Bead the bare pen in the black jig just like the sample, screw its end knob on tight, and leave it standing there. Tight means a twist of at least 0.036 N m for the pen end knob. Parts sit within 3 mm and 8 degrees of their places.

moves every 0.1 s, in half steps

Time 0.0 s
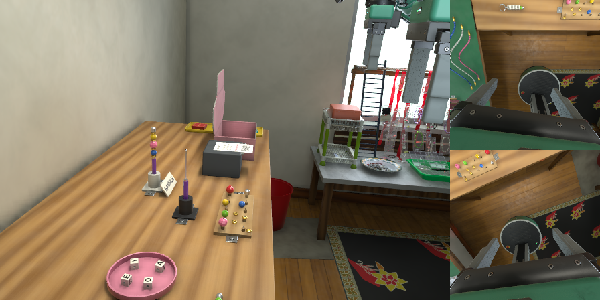C520 R587520458501600500529500596110e647482533 L562524355500600500528500596110e593481272

R503502501 L504500503
B504500500
B514500500
R500502504 L499502503 B527500500
B538500500
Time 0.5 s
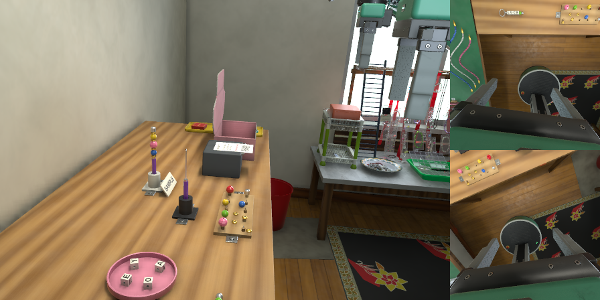C520 R580520460500600500528500596110e641482534 L556524357500600500528500596110e587481274

B547500500
B552500499
B552500499
B548500500
B540500500
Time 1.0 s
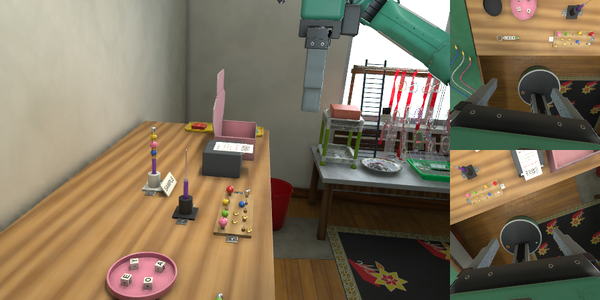C520 R553522470501600500529500596110e616481541 L529525367501600499528501596110e563482281

B530499500
B516500500
hold
hold
hold
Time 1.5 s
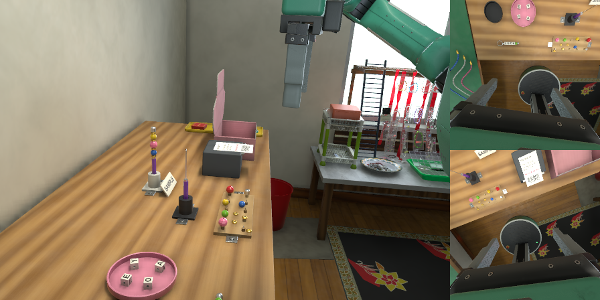C520 R550520469500600500529499596110e608480543 L525524366500600500528500596110e557483281

hold
hold
hold
hold
hold
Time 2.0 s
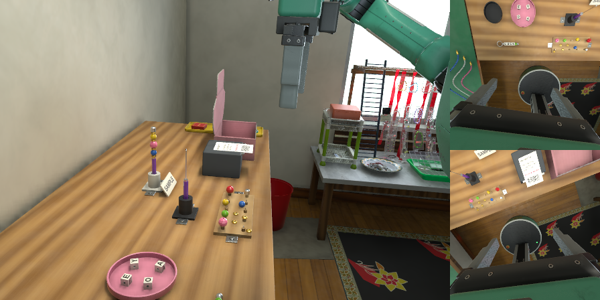C520 R549520469501600500529499596110e608480543 L524524367500600500528500596110e556483281

hold
hold
L498508519500498500500
L494516537500496500500
L488526560500494500500
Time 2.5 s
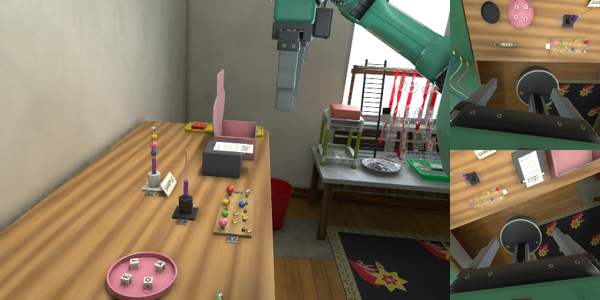C520 R549521469501600500529499596110e608480543 L523527372500600500526500597110e554482284

L482534576500494500500
L479540587500494500500e450490570
L478540590501494502500e451490576
L479540591501494502500e452498578
L479540591501494502500e453504580
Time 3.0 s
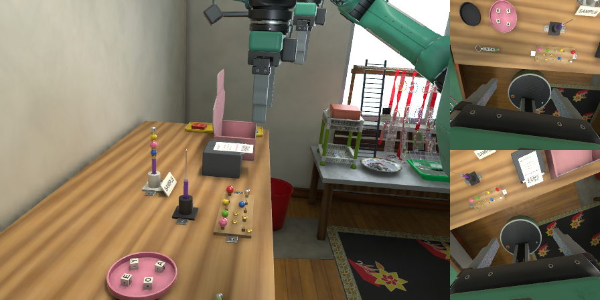C520 R549521469501600500529499596110e608480543 L517537395500600499521501598110e542477304

L478540590501494502500e454512582
L478540590501494502500e457514582
L478540590502494499500e461518582
L478538590502494499500e465520585
L480536584501494502500
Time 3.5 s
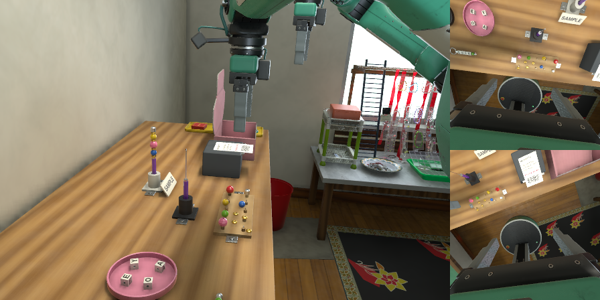C520 R549521469501600500529499596110e608480543 L510548418501600499515501599110e533478327

L484534575501496502500
L488526560501496502500
L490518543501494502500
L497510524
hold
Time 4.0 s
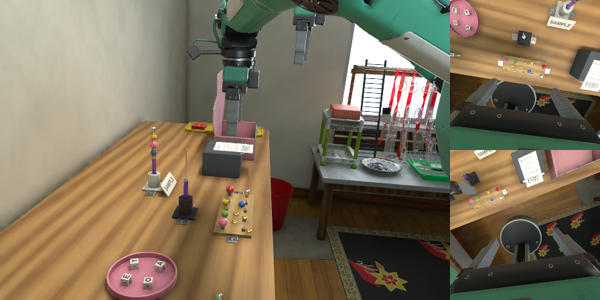C520 R549521469501600500529500596110e608480543 L508553430500600499512501599110e529481341

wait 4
L504500503
hold
hold
hold
L506516499500500500460
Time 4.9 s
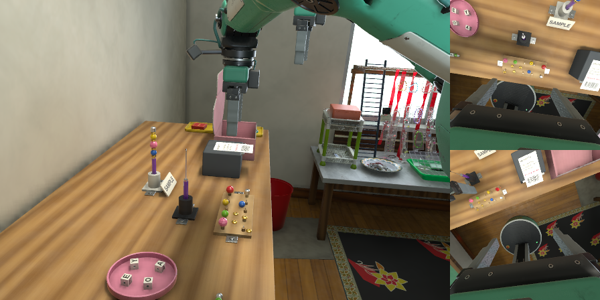C520 R549521469501600500529500596110e608480543 L508553430500600500512500599110e529481341

L507536496500500500460e491522496
L508560494500500500460e487532496
L509578491e484540495
L511588490e481546494
L512590487e480550497
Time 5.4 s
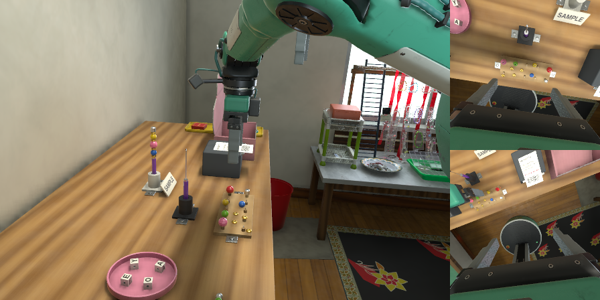C520 R549521469501600500529500596110e608480543 L509570428500600500512500599097e527487341

L511590490500500500460e480552497
L511588490500500500460e482554500
L508578494500500500466e485548501
L507564496
L504546500
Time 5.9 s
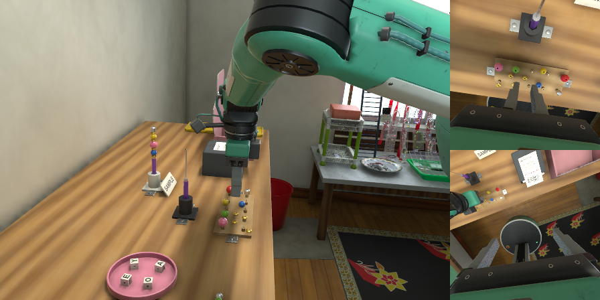C520 R549520469501600500529500596110e608480543 L511591425500600500512500599023e523497342

L504534500
L503516501
hold
hold
L503518501
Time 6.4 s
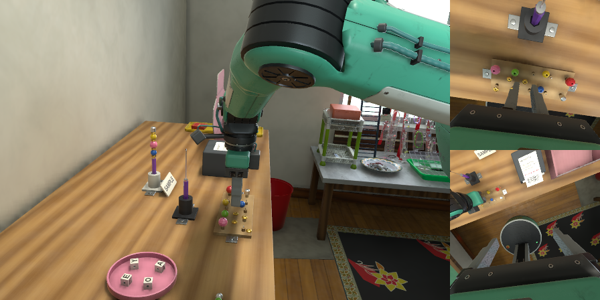C520 R549521469501600500529500596110e608480543 L511596425500600500512500599023e522500342

L503536501
L503540501
L503530501e496522504
L503516501
L504504503501500502500
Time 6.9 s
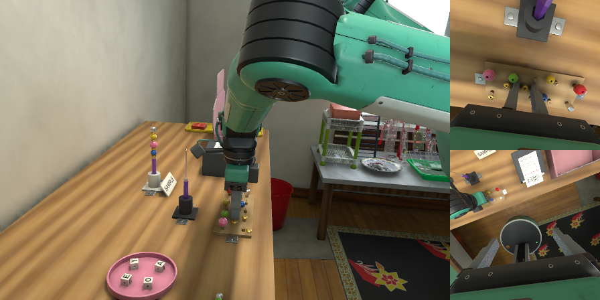C520 R549521469501600500529499596110e608480543 L511603425500600500512500599023e521504344

hold
hold
L503500501500500500485
hold
L503500501
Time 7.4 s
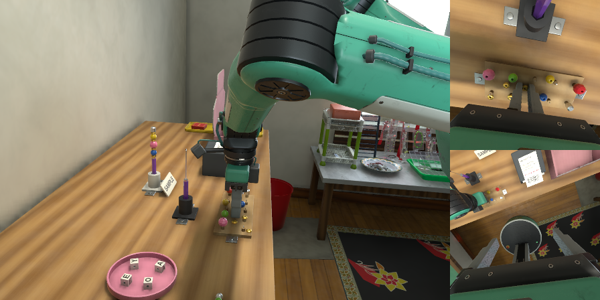C520 R549521469501600500529500596110e608480543 L511603425500600500512500599012e522504344

hold
L503500501500500500496
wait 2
L501480502
L501458502500498500500
L494434501500492500500
L487420500500484500500e509468487
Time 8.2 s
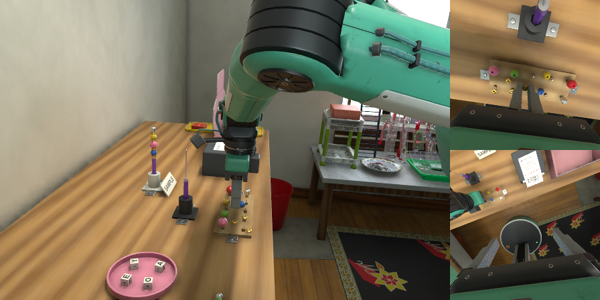C520 R549521469501600500529500596110e608480543 L510595425500600500509500600012e522500342

L472414503500478500500
L458414506498476501500
L449416506498474501500
L449416506500472500500e506480504
L446420505500472500500e506480508
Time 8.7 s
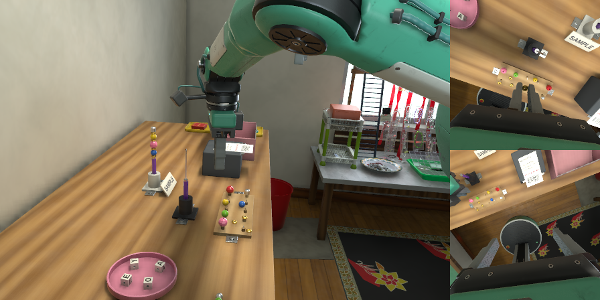C520 R549521469501600500529500596110e608480543 L499573426500600500486500599012e526490341

L445426506500472500500e504488516
L443446506500474500500e499500521
L445466506501474502500
L455484505499482503500
L468496503498492501500
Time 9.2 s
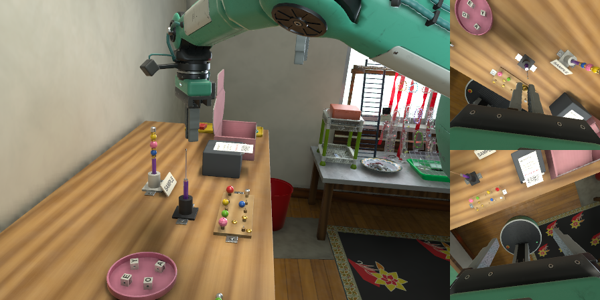C520 R549521469501600500529499596110e608480543 L484560427500600500464500593012e527487345

L484500504
L496500502501498502500
hold
hold
L504502503
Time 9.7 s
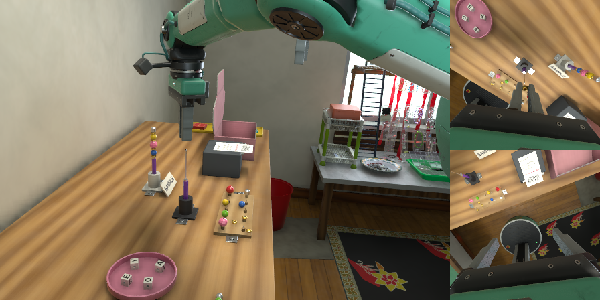C520 R549521469501600500529499596110e608480543 L482560427500600500463500593012e526488346

L504506503
L505508502
L506510499
L506510499
L504510500
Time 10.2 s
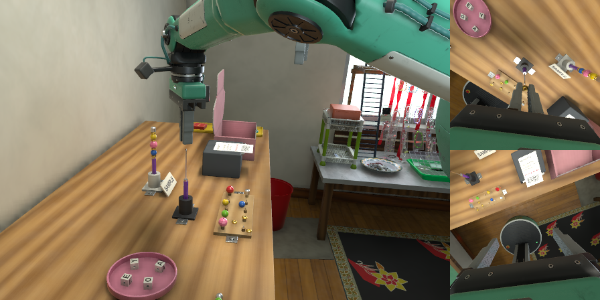C520 R549521469501600500529500596110e608480543 L482562427500600500463500593012e526489346

L503510501
L503510501
L503510501
L503510501
L503510501
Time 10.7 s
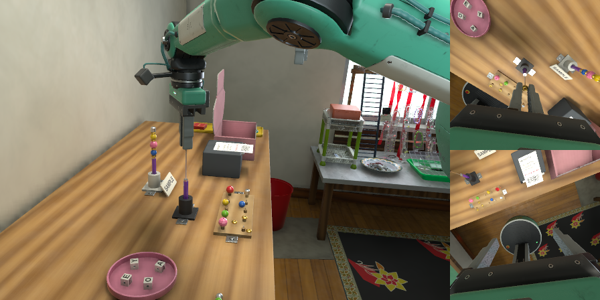C520 R549521469501600500529500596110e608480543 L482565427500600500463500593012e525490346

L504510503
L504510503
hold
L503502501
hold
hold
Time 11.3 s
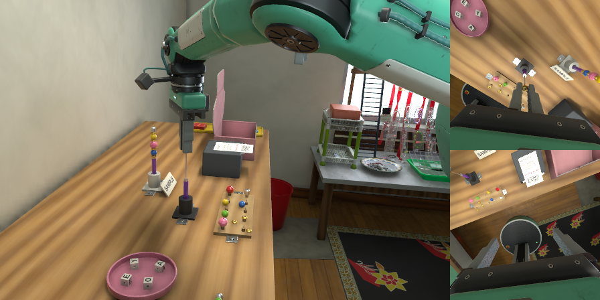C520 R549521469501600500529500596110e608480543 L482567427500600500463500593012e525491346

L503522501
L503544501e489530510
L502562499e488536511
L503562501
L504552500
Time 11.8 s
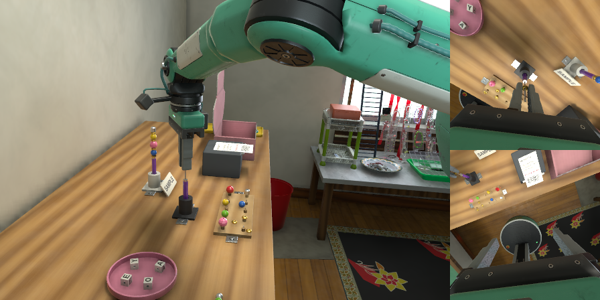C520 R549521469501600500529500596110e608480543 L482576427500600500463500593012e523496347

L503536501
L503518501
hold
hold
L503500501500500500514
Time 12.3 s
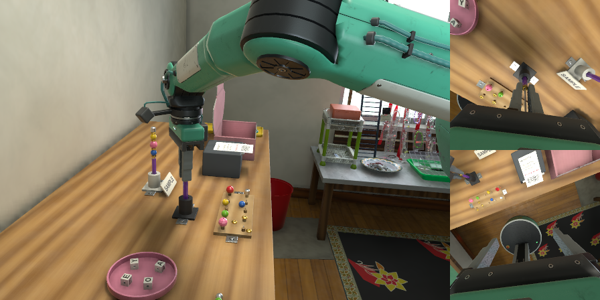C520 R549521469501600500529500596110e608480543 L482583427500600500463500593012e523498347

hold
hold
hold
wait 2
L520500508500494500500
L539500514500486500500
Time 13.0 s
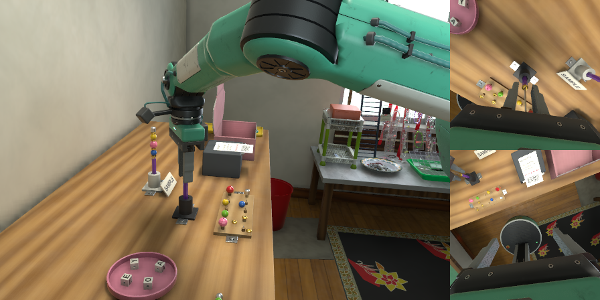C520 R549521469501600500529499596110e608480543 L483583427500600500461500592026e523498347

L556504519500476500500e503492510
L569508521500470500500e504490512
L578514521499466498500
L581520518499464498500
L579524514500464500500
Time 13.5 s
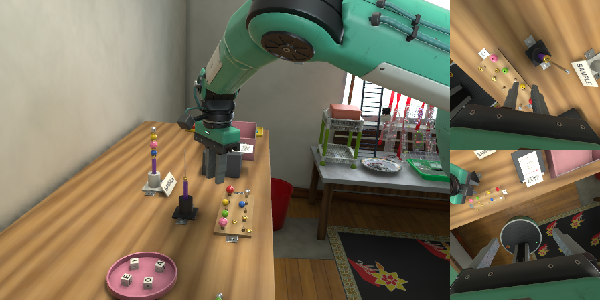C520 R549521469501600500529500596110e608480543 L501586432500600500438500578026e524493350

L574526514500466500500
L562528511500466500500e500502522
L547532510499466498500
L530530507499474498500
L517528503500482500500
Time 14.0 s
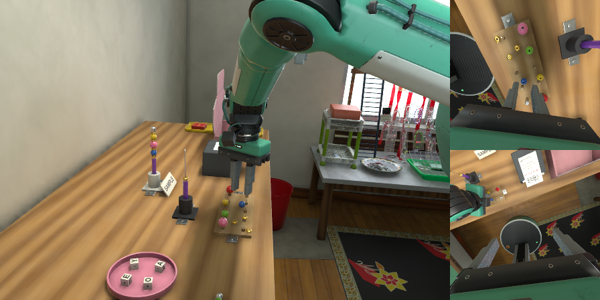C520 R549521470501600500529500596110e608480543 L515594434500600500418500557026e525492355

L507516501
L503504501500498500500
hold
hold
L504510503500508500500
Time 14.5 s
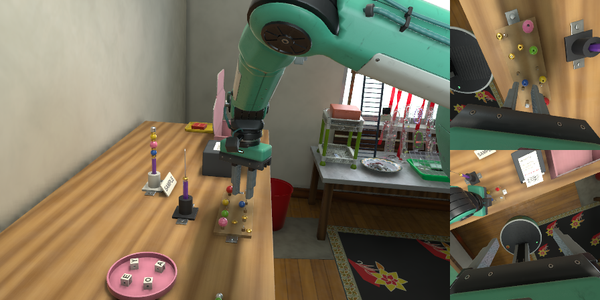C520 R549521469501600500529500596110e608480543 L515596434500600500416500554026e525492355

L504520504500516500500
L504526504500518500500
L504524503500516500500
L503522501501510502500
L503520501
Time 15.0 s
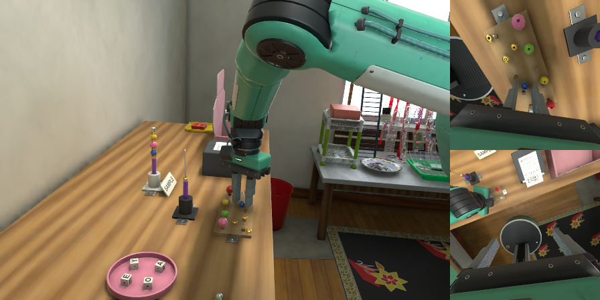C520 R549521469501600500529500596110e608480543 L515602435500600500423500564026e524497356

L503512501
hold
L503500501
hold
L503500501498502501484
hold
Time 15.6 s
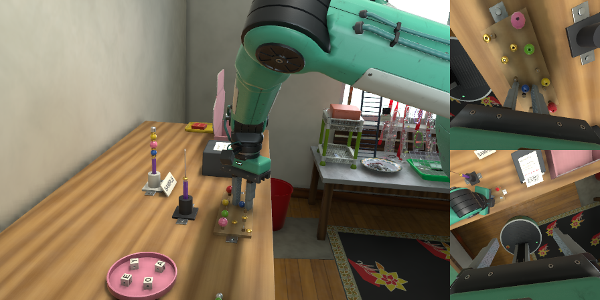C520 R549521469501600500529500596110e608480543 L516603435500600500423500564026e523498357

L503500501500500500500
L503500501
hold
L503500501500500500495
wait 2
L503480501e501496497
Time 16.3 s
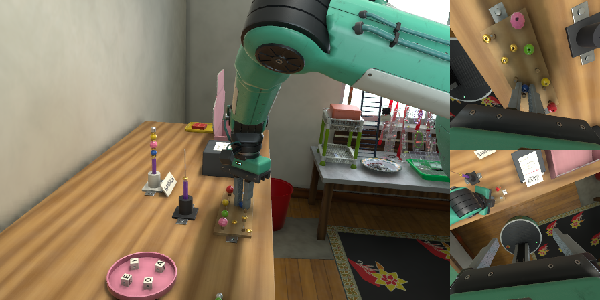C520 R549521469501600500529500596110e608480543 L516603435500600500424500565014e523498357

L501456502
L493430499500506500500
L482416496500514500500
L464412491500520500500
L450416489500524500500e503488471
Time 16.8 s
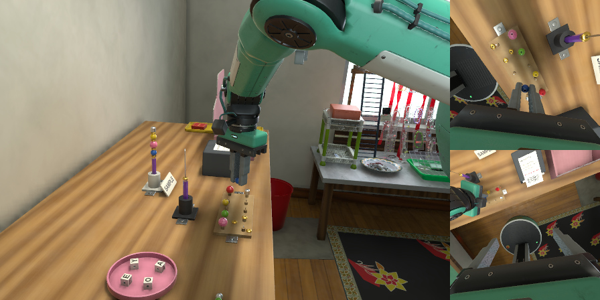C520 R549520469501600500529500596110e608480543 L511585434500600500430500571014e526490351

L442420487498526501500e503490476
L440420488498526501500e503494479
L439422486500524500500e500500482
L436426485500524500500
L438446484500526500500
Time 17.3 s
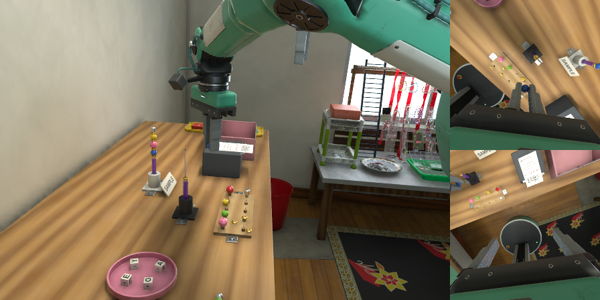C520 R549521469501600500529500596110e608480543 L494564430500600500448500585014e527485345

L441466485498524501500
L452486489499516503500
L466496495501508502500
L483500497
L497500499
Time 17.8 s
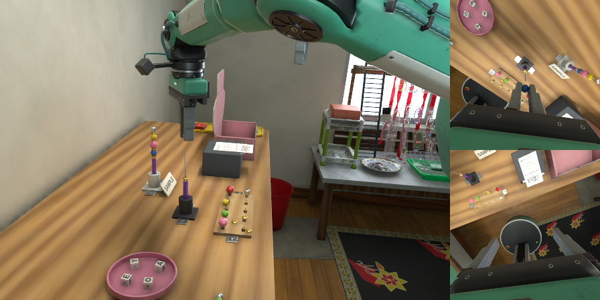C520 R549521469501600500529500596110e608480543 L482560427500600500460500591014e526488345

hold
hold
hold
L503504501
L501510502
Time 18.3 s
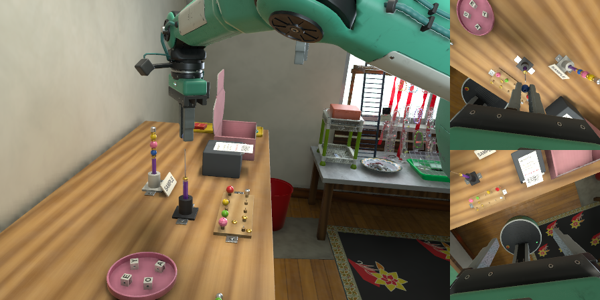C520 R549521469501600500529500596110e608480543 L482560427500600500459500591014e526488345

L501512502
L501510502e496512509
L503510501
L504508503
L504510503
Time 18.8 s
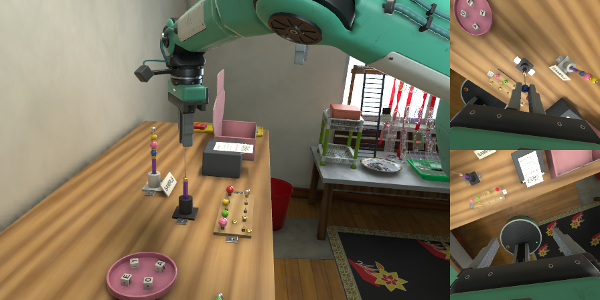C520 R549521469501600500529500596110e608480543 L482563427500600500459500591014e526489346

L503510501
L503510501
L503510501
L505510502
L504510500
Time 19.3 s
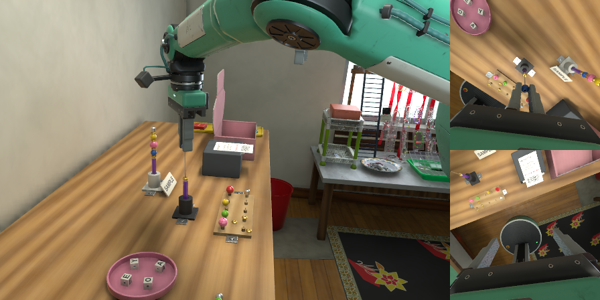C520 R549521469501600500529500596110e608480543 L482566427500600500459500591014e525490346

L503506501
hold
hold
hold
L504520500
L505542502
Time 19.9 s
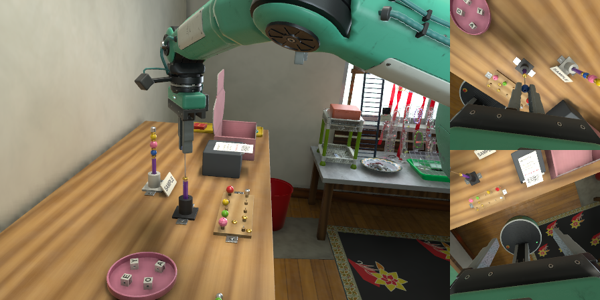C520 R549521469501600500529500596110e608480543 L482568427500600500459500591014e525491346

L503558501
L504558503e488538511
L505548502e490532512
L505532502
L504516500
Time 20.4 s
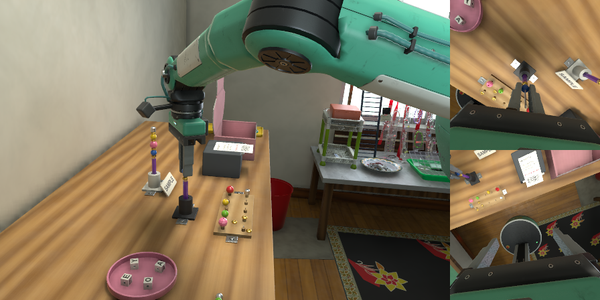C520 R549521469501600500529499596110e608480543 L482580427500600500459500591014e523497347

hold
L503500501
hold
L504500503498500501511
hold
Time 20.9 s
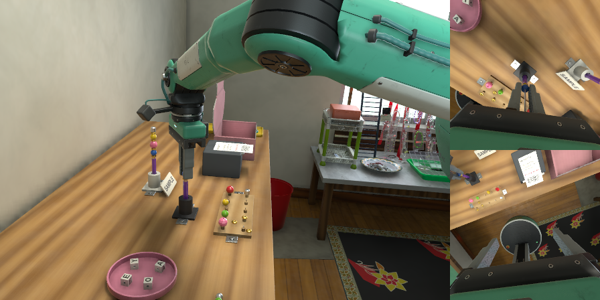C520 R549521469501600500529500596110e608480543 L482582427500600500459500591025e523497347

hold
hold
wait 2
L522500509500508500500
L547502514500516500500
L573510503500526500500
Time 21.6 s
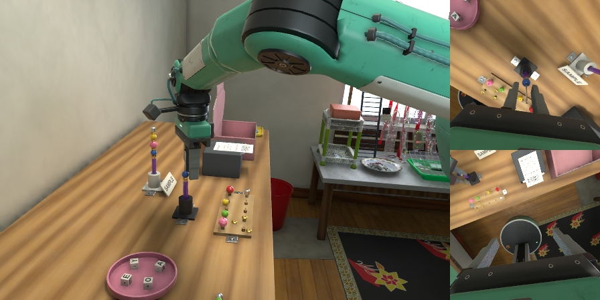C520 R549521469501600500529500596110e608480543 L487582428500600500465500594025e523497347

L589520486500532500497e500500469
L597526471500536500500e502500459
L595530461500536500500e501506457
L584538462499536498500e498516461
L569540472499534498500
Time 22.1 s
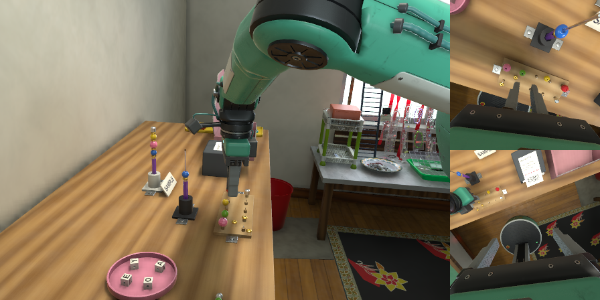C520 R549520469501600500529500596110e608480543 L510589421499600500496500600022e524495338

L545540482499526498500
L523532493500518500500
L510520497500510500500
hold
hold
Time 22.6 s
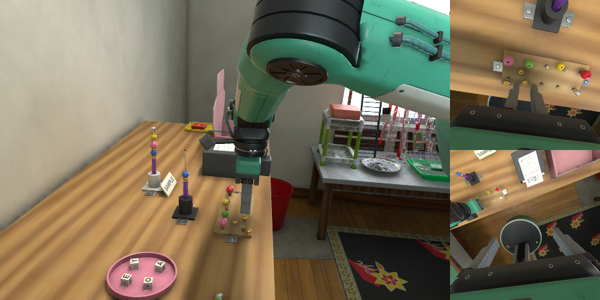C520 R549521469501600500529500596110e608480543 L516596418500600500511500599022e523498336

hold
L501514502
L499528503
L501532502
L503524501
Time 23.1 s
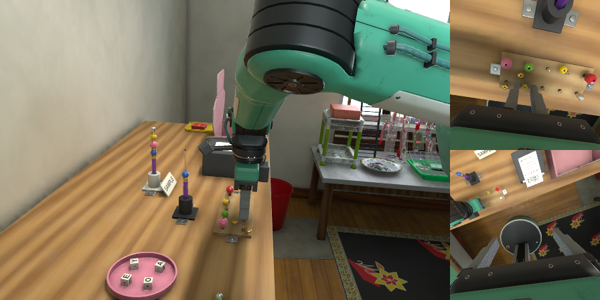C520 R549521469501600500529500596110e608480543 L515600418500600500511500599022e522501337

hold
L503504501
hold
hold
L503500501500500500486
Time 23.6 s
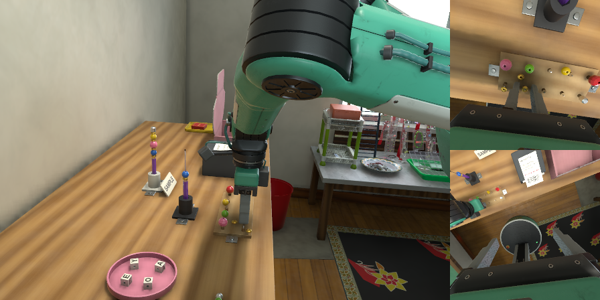C520 R549521469501600500529500596110e608480543 L516602418500600500511500599022e522502337

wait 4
L503500501500500500496
hold
hold
L503480501e503494496
L501456502
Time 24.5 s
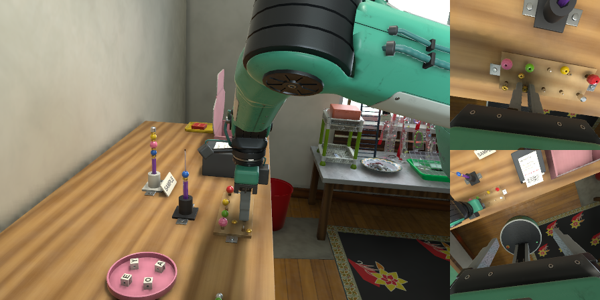C520 R549521469501600500529499596110e608480543 L515599418500600500511500599012e523501337

L491432505
L479418506
L463414512e508476494
L449418515e506478504
L440422519
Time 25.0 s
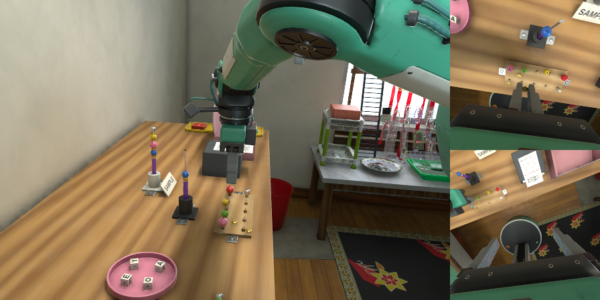C520 R549521469501600500529499596110e608480543 L506578421500600500511500599012e525492335

L437424518
L435426517
L435430517
L437448518e497502533
L442468518
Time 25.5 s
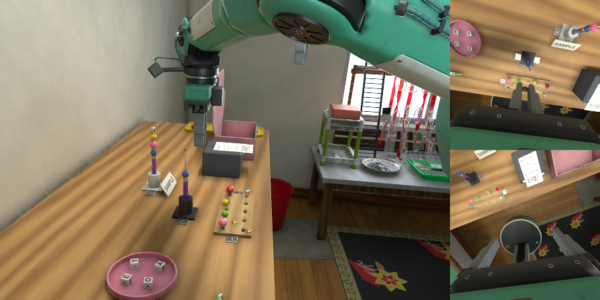C520 R549521469501600500529499596110e608480543 L488561425501600500511500599012e526488341

L454486515
L467498510
L482502505
hold
hold
